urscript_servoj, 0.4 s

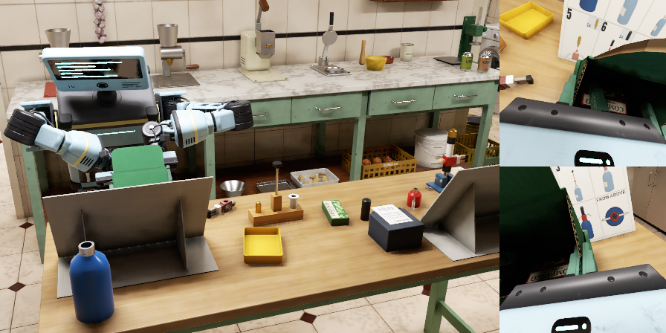R joints 145 6 -120 124 -154 103 131, 539 -23 98, 98 -5 -20, -5 -100 -4, 2. L joints 138 37 -98 131 42 -89 100, 549 128 118, 82 2 -57, 4 -100 3, 26. Torso joints 274. Base. Camera 2053 -88 826, -87 29 -39, 31 95 0
servoj([2.5329, 0.1059, -2.1001, 2.1697, -2.6879, 1.8060, 2.2927]) # right
rq_move(249) # right
servoj([2.4125, 0.6518, -1.7141, 2.2878, 0.7398, -1.5591, 1.7436]) # left
rq_move(195) # left
set_torso([0.274])
set_base([0.000, 0.000, 0.0000])

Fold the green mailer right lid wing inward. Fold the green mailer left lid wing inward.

servoj([2.5353, 0.1072, -2.0931, 2.1677, -2.6736, 1.7925, 2.2817]) # right
rq_move(248) # right
servoj([2.5116, 0.6729, -1.6457, 2.4083, 0.8929, -1.6264, 1.7670]) # left
rq_move(196) # left
set_torso([0.273])
set_base([0.000, 0.000, 0.0001])
